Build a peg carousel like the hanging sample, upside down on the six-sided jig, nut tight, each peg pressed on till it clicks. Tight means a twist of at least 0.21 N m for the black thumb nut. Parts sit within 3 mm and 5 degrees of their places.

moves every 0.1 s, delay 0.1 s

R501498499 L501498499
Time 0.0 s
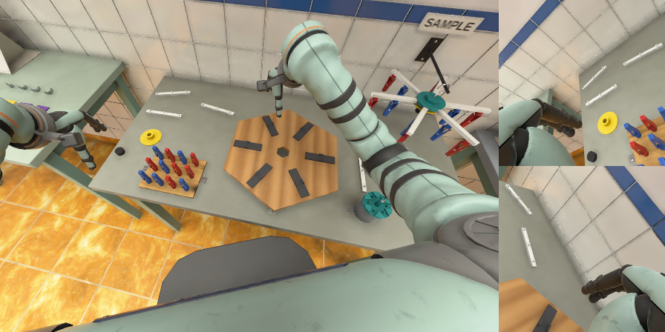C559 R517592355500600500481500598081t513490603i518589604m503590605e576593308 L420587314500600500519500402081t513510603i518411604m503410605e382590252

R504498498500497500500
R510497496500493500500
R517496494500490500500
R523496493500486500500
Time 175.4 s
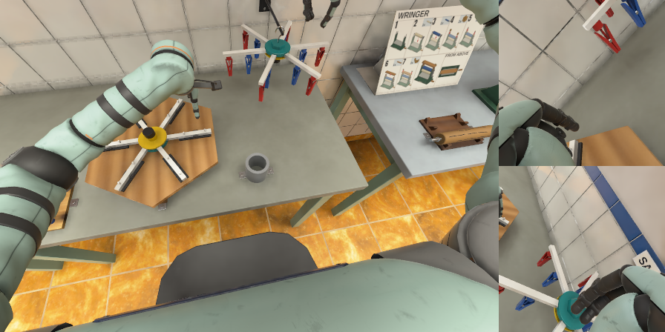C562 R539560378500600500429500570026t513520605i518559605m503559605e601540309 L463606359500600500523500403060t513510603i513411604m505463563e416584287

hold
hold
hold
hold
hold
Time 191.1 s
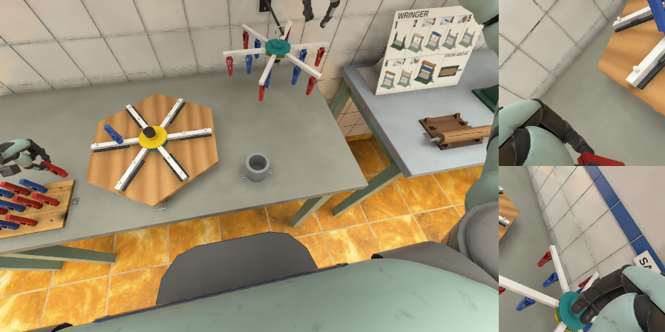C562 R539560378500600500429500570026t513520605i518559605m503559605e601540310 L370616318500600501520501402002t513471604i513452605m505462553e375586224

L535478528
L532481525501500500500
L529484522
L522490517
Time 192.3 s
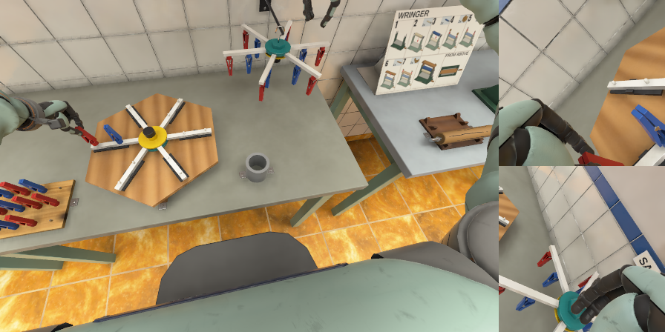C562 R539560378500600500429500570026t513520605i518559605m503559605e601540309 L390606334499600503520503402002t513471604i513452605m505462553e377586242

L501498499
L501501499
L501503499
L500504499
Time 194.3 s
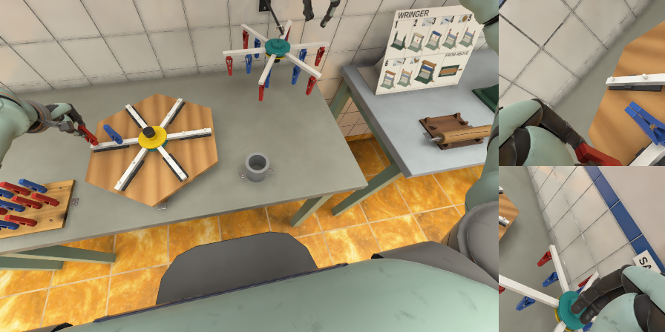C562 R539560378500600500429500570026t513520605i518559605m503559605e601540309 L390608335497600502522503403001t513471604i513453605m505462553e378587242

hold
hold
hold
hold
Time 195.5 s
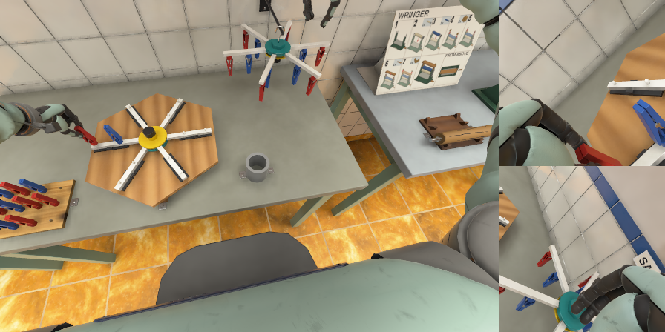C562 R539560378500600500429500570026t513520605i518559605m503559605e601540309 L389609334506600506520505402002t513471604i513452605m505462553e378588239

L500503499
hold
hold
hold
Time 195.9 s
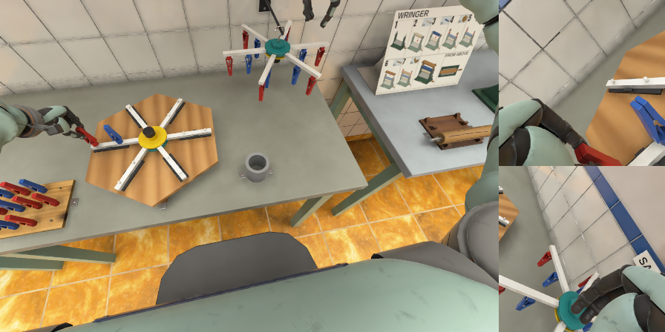C562 R539560378500600500429500570026t513520605i518559605m503559605e601540310 L388610334506600506520505402002t513471604i513452605m505462553e377588239

L501503499
L501505499
L500507499
L500508499
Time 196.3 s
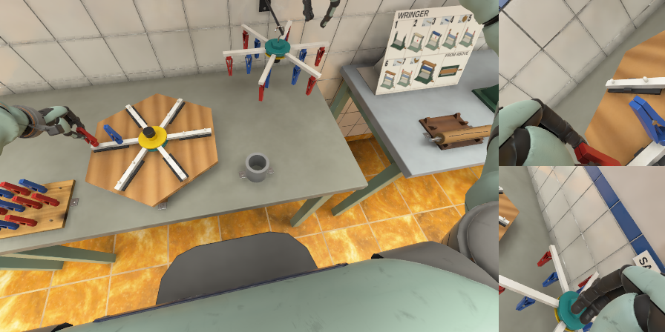C562 R539560378500600500429500570026t513520605i518559605m503559605e601540310 L388611334506600506520505402001t513471604i513452605m505462553e378589239

L500507499
hold
hold
hold
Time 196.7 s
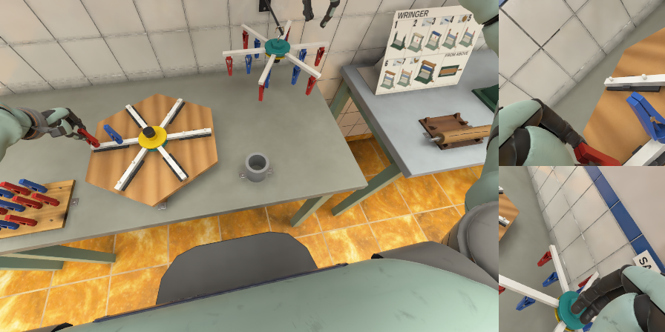C562 R539560379500600500429500570026t513520605i518559605m503559605e600540310 L388612334506600506520505402001t513471604i513452605m505462553e378589238

L500500499t500494498i501507498
L500498499t500501500i500501500
L500498499i500499500
Lt500501500i500499500
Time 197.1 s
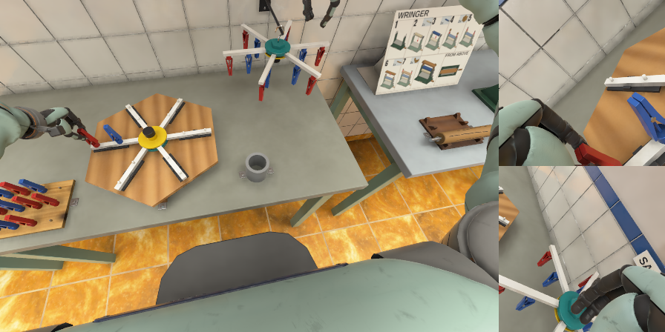C562 R539560378500600500429500570026t513520605i518559605m503559605e601540309 L388611334506600506520504402004t513473604i513451605m505462553e378589238

Lt500501500i500498500
L501498499t500502500i500498500
hold
Lt500501500i499498500
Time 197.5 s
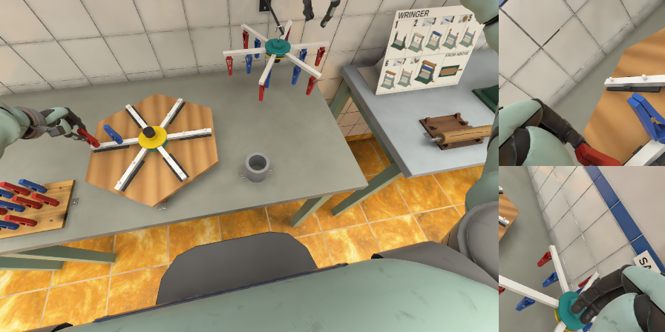C562 R539560378500600500429500570026t513520605i518559605m503559605e601540309 L389611334506600506520504402007t513475604i513449605m505462553e378589238

Lm500499503
L500497499t500502500i500497500m500501506
L500488499t500504500i500496500m500501507
L497478497i500496500m500501504
L486474489499500501500m500500502
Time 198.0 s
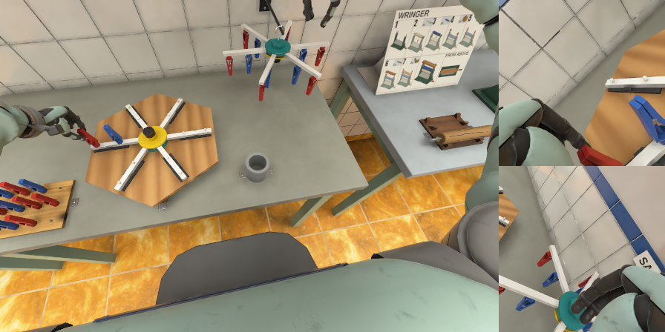C562 R539560378500600500429500570026t513520605i518559605m503559605e601540309 L388608334506600506520505402011t513477604i513445605m505463559e376586239

L475477481m500500502e489485487
L466491475499501501500e492492478
L461505472498501502500e495497473
L461514472m500500501e499501474
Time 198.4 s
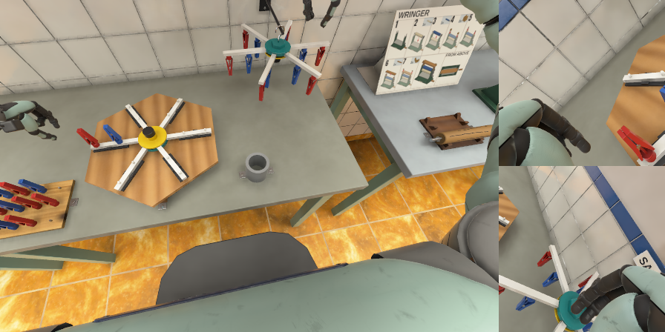C562 R539560378500600500429500570026t513520605i518559605m503559605e601540309 L376602325504600504519503402013t513478604i513443605m505463561e372582229

L462519473498500502500m500500501e502505476
L464523474
L466525475498500502500
L469525478
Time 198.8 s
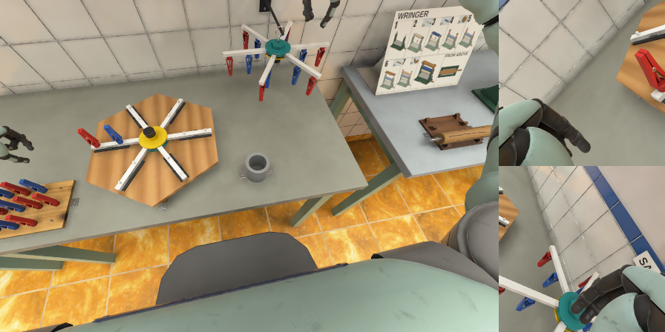C562 R539560378500600500429500570026t513520605i518559605m503559605e601540310 L359612314503600502519502402013t513479604i513443605m505463562e374584218

L473523481499500502500
L481518485
L489513491499500501500
L496506496
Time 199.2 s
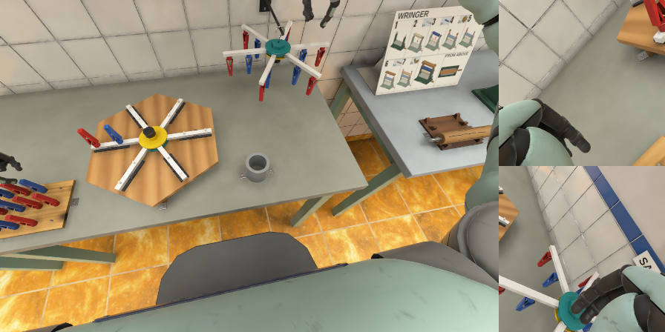C562 R539560378500600500429500570026t513520605i518559605m503559605e601540310 L348622307501600501519501402013t513479604i513443605m505463562e376587215

hold
L501498499500500501500
hold
L501499499
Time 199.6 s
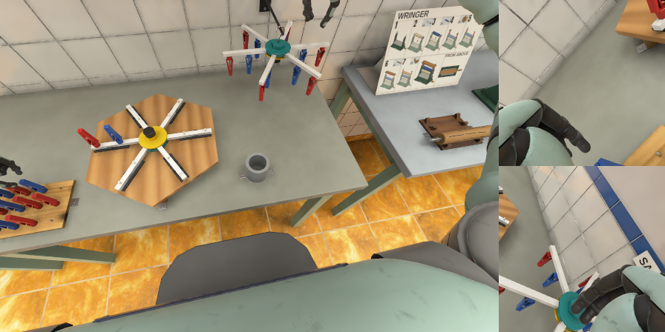C562 R539560378500600500429500570026t513520605i518559605m503559605e601540310 L347623306500600500518500402013t513479604i513443605m505463562e376587215

L501507499
L500514499
L500515500
L501512500
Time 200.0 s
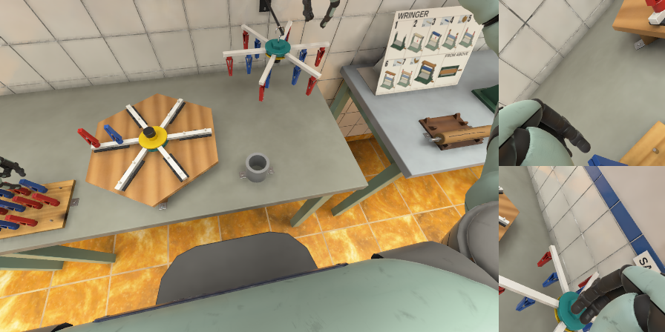C562 R539560378500600500429500570026t513520605i518559605m503559605e601540310 L347627306500600500518500402013t513479604i513443605m505463562e377590215

L501505499
L501501499
L501499499
Lt500498500i500503500
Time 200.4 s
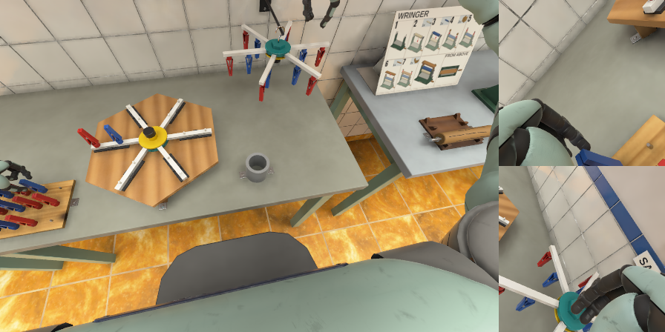C562 R539560378500600500429500570026t513520605i518559605m503559605e601540310 L347630306500600500518500402013t513479604i513443605m505463562e378591215

Lt500496500i500505500
Lt500496500i500505500
Lt500496500i500506500
L501498499500501500500t500496500i501506500
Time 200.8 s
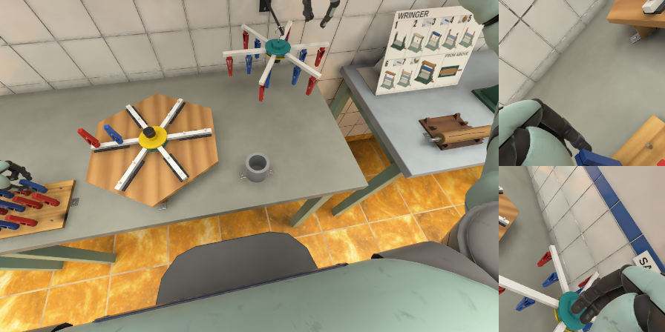C562 R539560378500600500429500570026t513520605i518559605m503559605e601540310 L347630306500600500518500402007t513475604i513447606m505463562e378591215

Li501506500
Lt500496500i501506500
Lt500496499i500505498
Lt501491497i502510496m500500498
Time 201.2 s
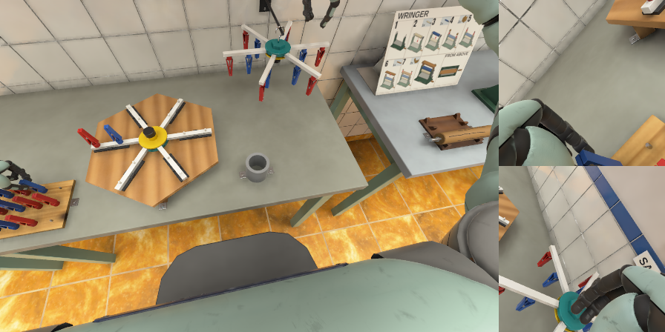C562 R539560378500600500429500570026t513520605i518559605m503559605e601540310 L347630306500600500518500402003t513473605i513452607m505463562e378590215

Lt501486495i502514494m500500497
hold
Lt501485495i502514494m500500497
Li503514494
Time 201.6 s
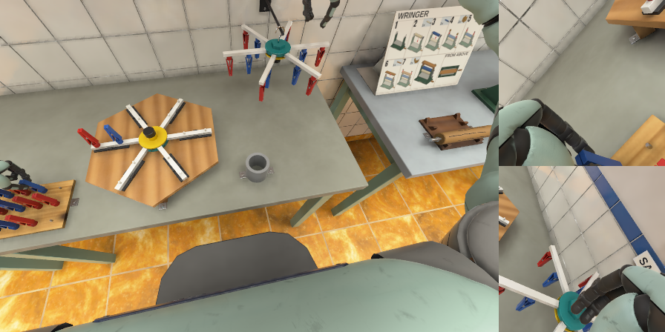C562 R539560378500600500429500570026t513520605i518559605m503559605e601540310 L347630306500600500518500402002t513472604i513453606m505463559e378590215

Lm500500497
hold
L500497499
L501490499500502500500t503485495m500500498
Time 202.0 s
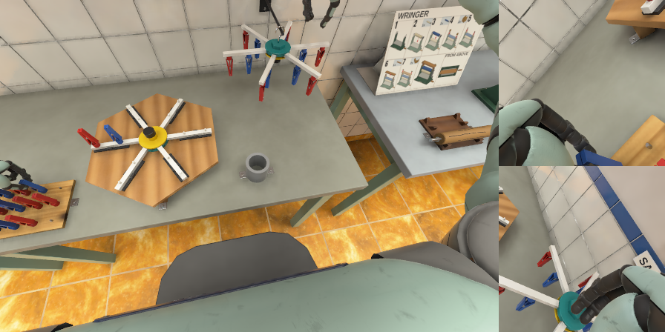C562 R539560378500600500429500570026t513520605i518559605m503559605e601540310 L347630306500600500518500402001t512472604i516453605m506463556e378590215

L503483500500504500500
L507480501500510500500e496494503
L513480501500516500500t504485495m500499498
L518483502501518500500
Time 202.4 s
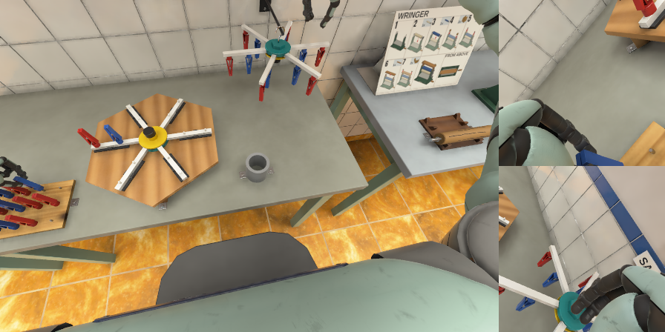C562 R539560378500600500429500570026t513520605i518559605m503559605e601540310 L350624306500600500506500400001t512472604i516453605m506463554e376587216

L521485503501518500500
L523487504500518500500
L523488503500519500500t505485495
L523489503500519499500
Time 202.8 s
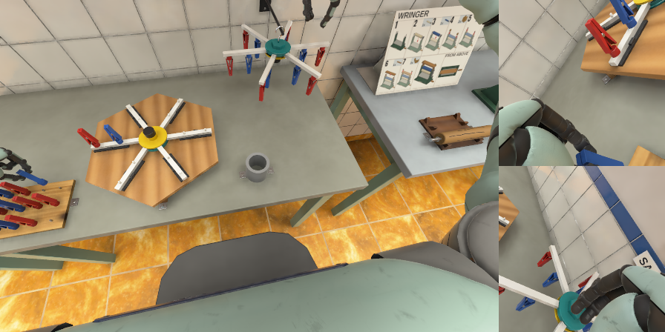C562 R539560378500600500429500570026t513520605i518559605m503559605e601540310 L359618308499600501478500402002t512472604i516453605m506462553e374585218

L524490503500518499500
L524491503500518499500
L524491504500519499500
L524492503500519500500
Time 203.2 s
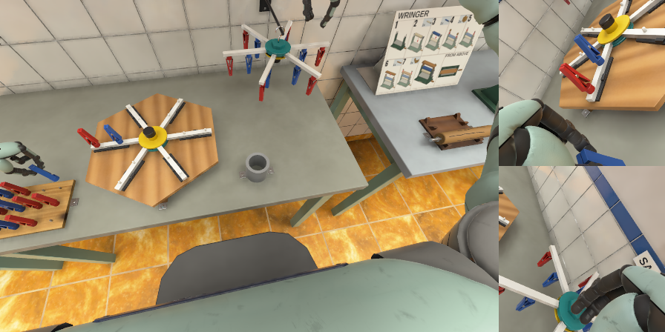C562 R539560378500600500429500570026t513520605i518559605m503559605e601540310 L369614310500600501451501413002t514472604i516453605m506462553e373583222

L524491503500518500500
L524491504500518499500e501501516
L525493504500519499500
L525493503501519499500
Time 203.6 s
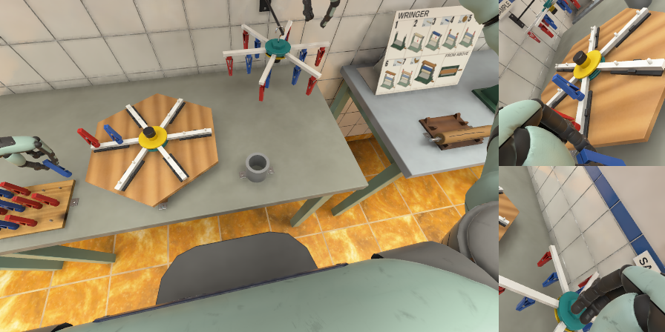C562 R539560378500600500429500570026t513520605i518559605m503559605e601540310 L380611312501600501428501430002t515472604i516453605m506462553e373583228

L524493503501518499500
L524494503500518500500
L525494503500518500500
L525494504500518499500
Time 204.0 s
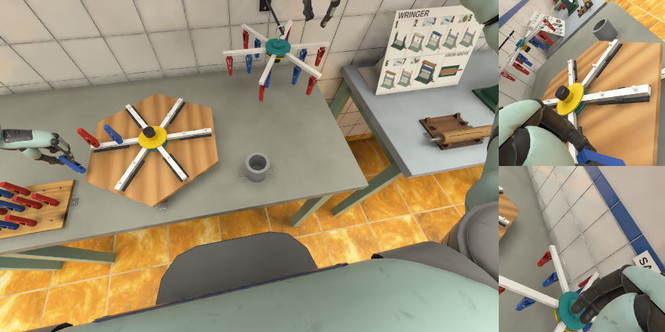C562 R539560378500600500429500570026t513520605i518559605m503559605e601540309 L391609314501600501411501454002t515472604i516453605m506462553e373581235

L524494504500518499500
L524494503500519499500
L525495503500519500500
L525495504500518500500
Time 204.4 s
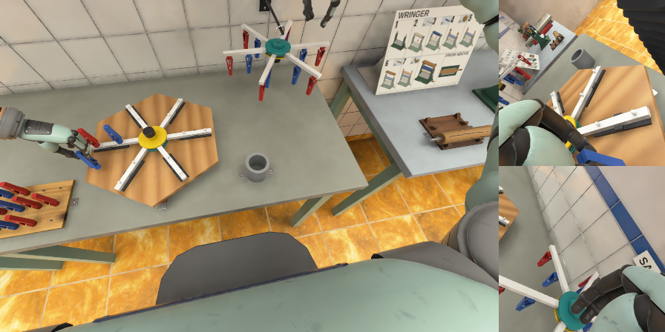C562 R539560378500600500429500570026t513520605i518559605m503559605e601540309 L402607315502600501402502481002t515472604i516453605m506462553e375580244

L525495504500518499500
L524496503500518499500
L524496503500518499500
L523497503500517500500e512501523
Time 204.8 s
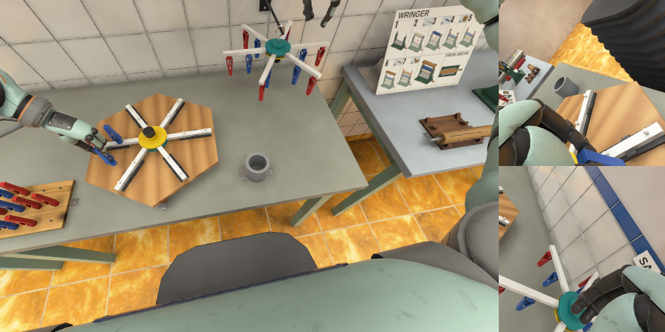C562 R539560378500600500429500570026t513520605i518559605m503559605e601540309 L412606317503600500400503509002t515472604i516453605m506462553e378578254

L521498503500515500500
L516499502500511499500
L509500500500507500500
L504500499500504500500
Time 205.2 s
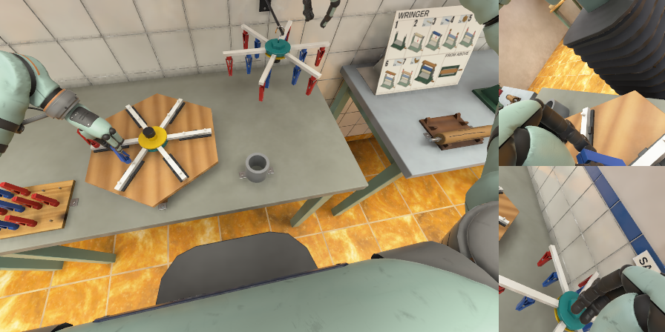C562 R539560378500600500429500570026t513520605i518559605m503559605e601540309 L420606319503600499404503529002t515472604i516453605m506462553e381579261

Lt504485495i500513495
hold
hold
hold
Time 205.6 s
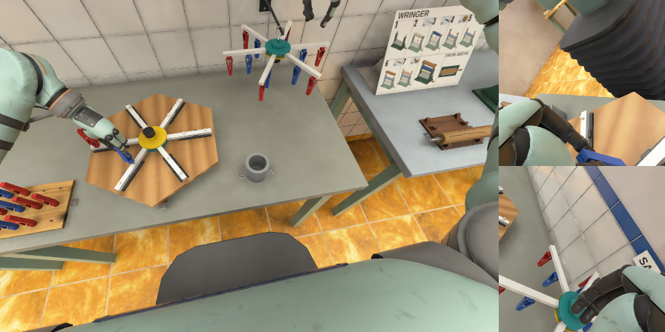C562 R539560378500600500429500570026t513520605i518559605m503559605e601540309 L421606319503600499405503532001t517471604i513452606m506462553e382579261

Lt499487495
L500499499
hold
L500499498
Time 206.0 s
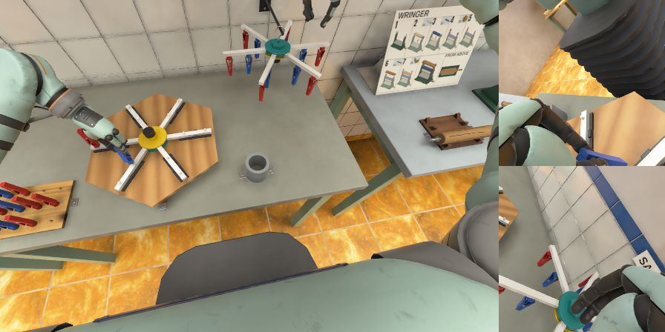C562 R539560378500600500429500570026t513520605i518559605m503559605e601540309 L421606319503600499405503532001t518471604i513452606m506462553e382579261

Lt498487495i503515494
hold
hold
L500500500502501499500
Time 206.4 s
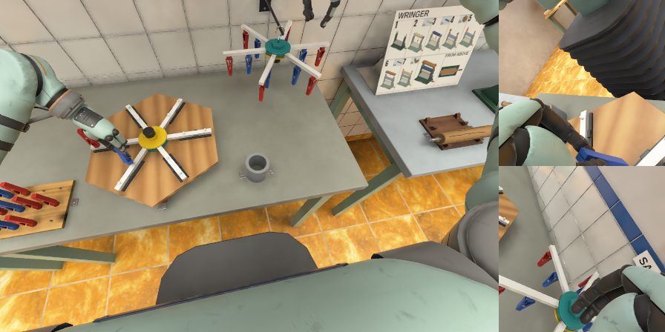C562 R539560378500600500429500570026t513520605i518559605m503559605e601540309 L421606319503600499405503532001t517471604i515452606m506462553e382579261

L500501500504502498500
L500500499503502498500
L500500499502501499500
L500501499
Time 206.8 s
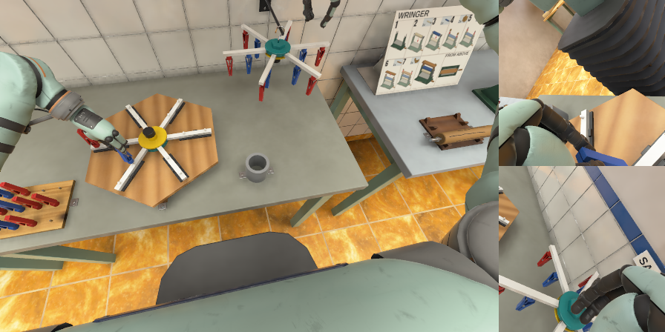C562 R539560378500600500429500570026t513520605i518559605m503559605e601540309 L421607319505600503406504534001t516471604i515452606m506462553e382581260

L500502499
L500504499
L500506499t500487496
L500509499
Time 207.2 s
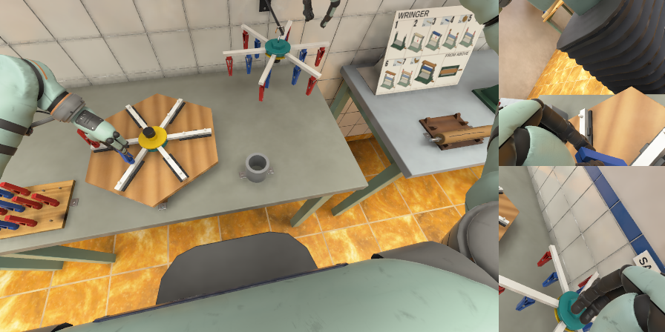C562 R539560378500600500429500570026t513520605i518559605m503559605e601540309 L421608319506600504406504534001t515471604i515452606m506462553e382582260

L499512499
Lt499487496
L499504500
hold
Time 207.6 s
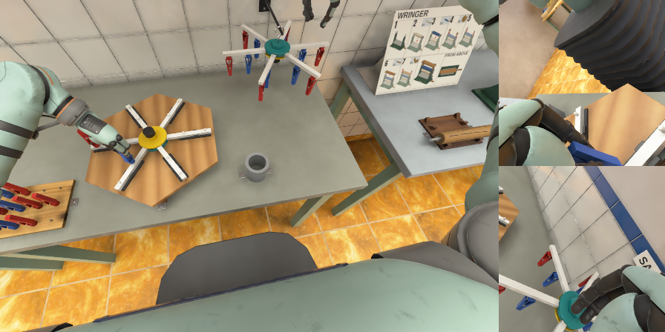C562 R539560378500600500429500570026t513520605i518559605m503559605e601540309 L421611319505600503406504534001t514471604i515453606m506462553e383583260

hold
L500495499
L500491500t503486495
L499493500
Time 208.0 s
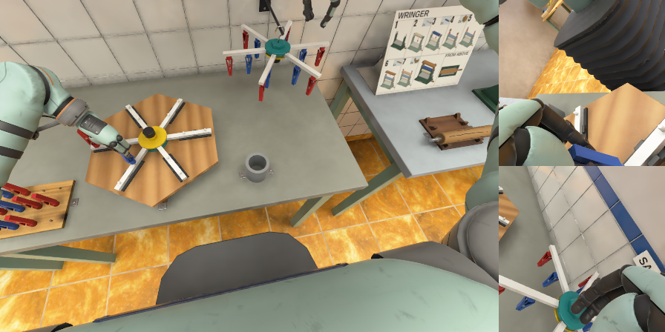C562 R539560378500600500429500570026t513520605i518559605m503559605e601540309 L421610320505600503406504534002t512472604i515453606m506462553e383582260

L500496499
hold
hold
hold
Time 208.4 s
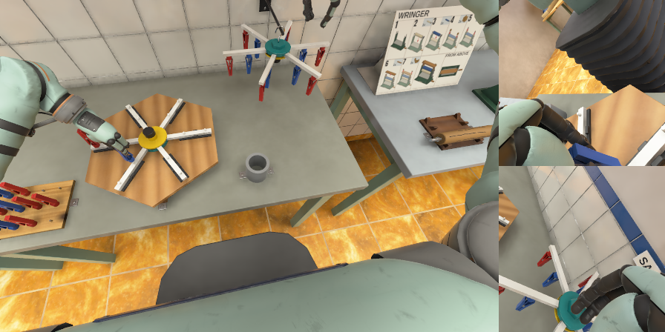C562 R539560378500600500429500570026t513520605i518559605m503559605e601540309 L421609319505600503406504534002t513472604i515453606m506462553e383582260

L500500499499499500500
L500500499497497499500
L500500499497497499500
L500500499498497500500t504486495
L500501498
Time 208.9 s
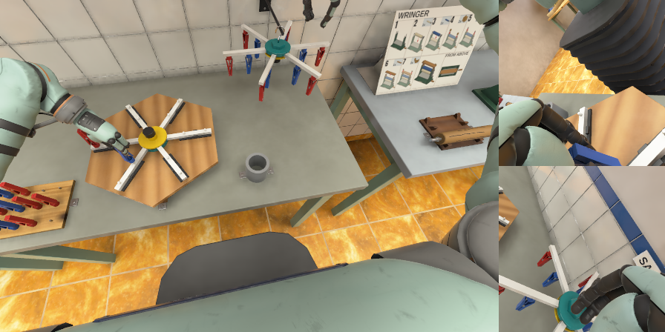C562 R539560378500600500429500570026t513520605i518559605m503559605e601540309 L421610319506600500405506530002t513472604i515453606m506462553e383582260

L500502498
L501503499
L501504499
L500504499
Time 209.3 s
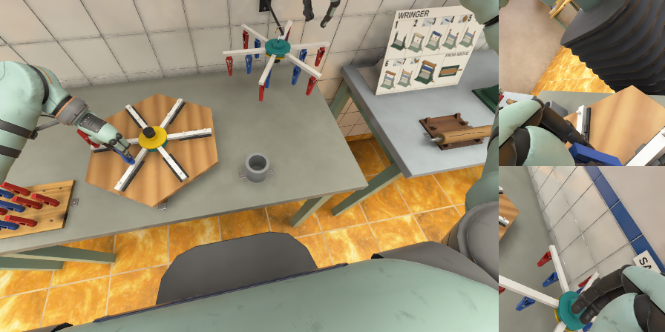C562 R539560378500600500429500570026t513520605i518559605m503559605e601540309 L421611319506600500405506529002t514472604i515453606m506462553e383582260

hold
hold
L500498499
L500493499
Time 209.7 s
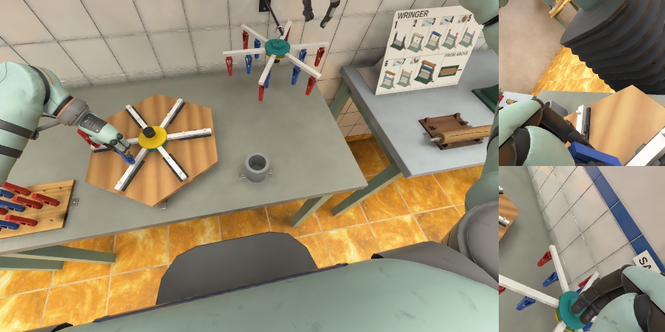C562 R539560378500600500429500570026t513520605i518559605m503559605e601540310 L421611320506600500405506529001t514471604i515453606m506462553e383582260

L500494499
hold
hold
hold
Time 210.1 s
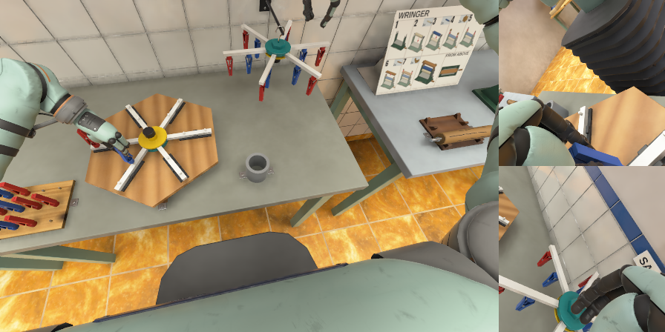C562 R539560378500600500429500570026t513520605i518559605m503559605e601540309 L421610319506600500405506529002t514472604i515453606m506462553e382581260

hold
hold
L500499500501501499500
L500500500501501498500
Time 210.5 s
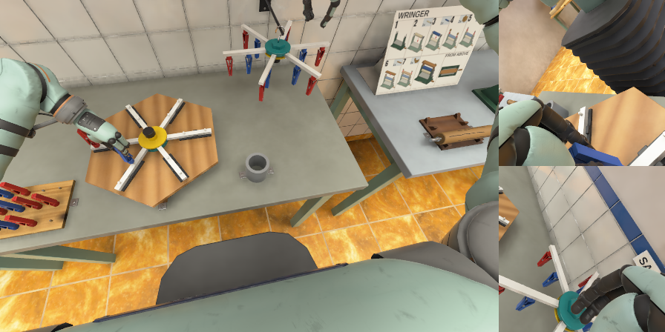C562 R539560378500600500429500570026t513520605i518559605m503559605e601540309 L421610319507600500405506530002t514472604i515453606m506462553e382582260

L500501499
L500502499t504485495
L500503499
L500504499
